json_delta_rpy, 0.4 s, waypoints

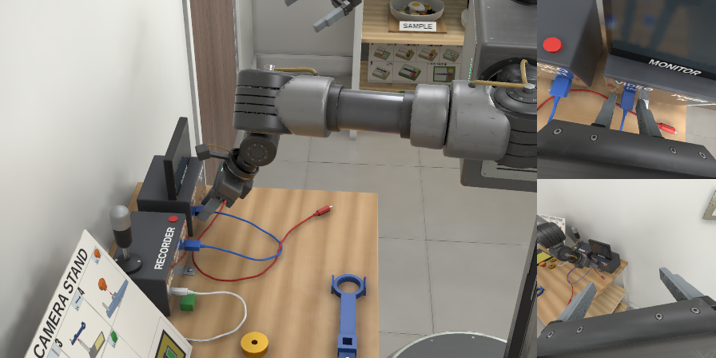R 475 -347 314, 73 57 -38, 66 -74 15, 110. L 621 52 50, 57 3 -82, 7 -100 1, 35. Camera 241 1253 1042, 16 -79 -59, -98 -18 -2

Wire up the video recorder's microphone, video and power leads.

{"right": {"position": {"x": 0.1, "y": 0.0, "z": -0.1}, "rotation": {"roll": 0.0, "pitch": 0.0, "yaw": -0.1}}, "left": {"position": {"x": -50.0, "y": -7.7, "z": 71.2}, "rotation": {"roll": 0.1, "pitch": 0.4, "yaw": -19.7}}}
